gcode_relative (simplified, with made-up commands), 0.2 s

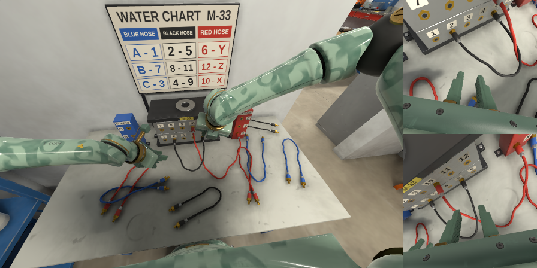R 480 -82 183, 38 5 -92, -27 -95 -17, 32. L 451 117 112, 40 -40 -82, -70 -72 1, 23. Base. Camera 134 -9 582, 66 -8 -75, -12 -99 0

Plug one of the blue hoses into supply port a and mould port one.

T1 G91 G1 X-36.5 Y10.4 Z0.5 A-2.3 B8.7 C-4.7 S32.3
T2 G91 G1 X-34.0 Y14.4 Z-13.2 A-0.2 B-0.3 C-14.6 S23.3
